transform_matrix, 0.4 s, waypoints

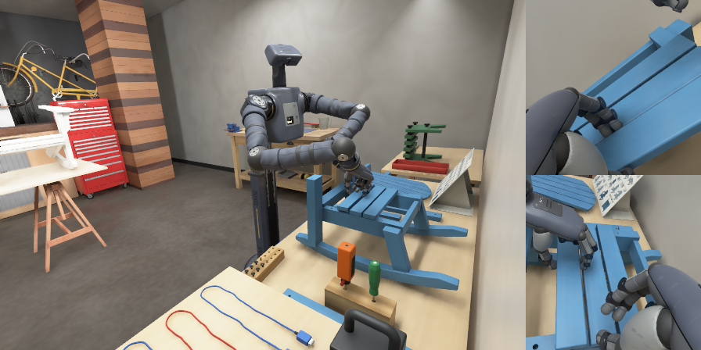R 553 -239 306, -30 16 -94, 48 88 0, 16, tips 15 31 125, 24 62 126, 6 63 125, -10 40 66, -22 39 59. L 511 -86 228, 17 -1 -99, -99 -2 -17, 43, tips 15 -17 125, 24 -75 126, 6 -75 126, -10 -42 58, -22 -41 52. Base. Camera 915 -1109 664, -65 70 -30, 75 66 -7
right matrix: -0.825 0.478 -0.301 0.553 0.449 0.879 0.162 -0.239 0.342 -0.001 -0.940 0.306; gripper: 0.016; thumb: 0.015 0.031 0.125; index: 0.024 0.062 0.126; middle: 0.006 0.063 0.125; ring: -0.010 0.040 0.066; little: -0.022 0.039 0.059
left matrix: 0.020 -0.986 0.167 0.511 -1.000 -0.022 -0.011 -0.086 0.015 -0.167 -0.986 0.228; gripper: 0.043; thumb: 0.015 -0.017 0.125; index: 0.024 -0.075 0.126; middle: 0.006 -0.075 0.126; ring: -0.010 -0.042 0.058; little: -0.022 -0.041 0.052
base: 0.000 0.000 0.000

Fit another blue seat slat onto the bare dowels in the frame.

right matrix: -0.826 0.478 -0.300 0.553 0.449 0.879 0.162 -0.239 0.341 -0.001 -0.940 0.306; little: -0.021 0.039 0.059
left matrix: 0.018 -0.985 0.172 0.510 -1.000 -0.021 -0.011 -0.086 0.014 -0.171 -0.985 0.228; thumb: 0.015 -0.016 0.125; index: 0.024 -0.076 0.126; middle: 0.006 -0.076 0.126; ring: -0.010 -0.042 0.059; little: -0.021 -0.040 0.053
